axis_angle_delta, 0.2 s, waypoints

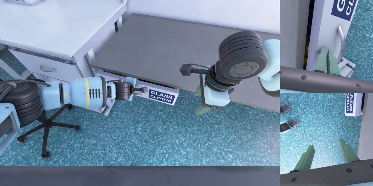R 420 -203 901, 9 -2 -100, 98 -17 10, 60. L 639 28 705, 65 -23 -72, -68 24 -69, 5. Base. Head 0 54. Camera 198 0 1266, 58 0 -81, 0 -100 0

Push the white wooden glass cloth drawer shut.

right position: 0.0 0.0 0.0
left position: 0.7 -0.3 0.0; rotation: -0.20 -0.95 -0.23 1.0; gripper: 0.7
base: 0.0 0.0 0.0
